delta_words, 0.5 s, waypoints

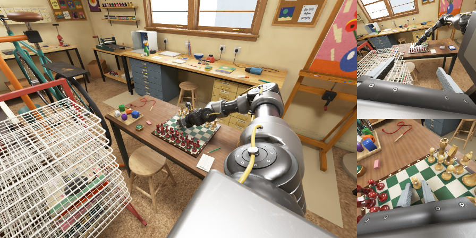R 9 570 742, -45 64 63, 81 0 58, 26. L -317 187 19, 43 33 84, 75 39 -54, 110. Camera 604, 0 59 81, 100 0 0

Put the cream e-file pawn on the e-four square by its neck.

R right 0 close 10 L right 0
